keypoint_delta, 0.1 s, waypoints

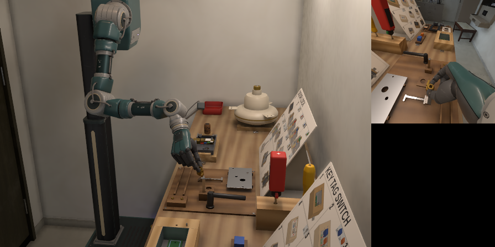R 32 628 1276, 49 86 -14, -28 1 -96, 4, tips 15 34 124, 15 62 126, 7 44 65, -10 41 58, -22 41 53. Base. Camera 693, -1 35 94, 100 2 0

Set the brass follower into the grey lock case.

R507482556501498491503498500t501510497i502490497m500501498r500500500l500500500 B500500500
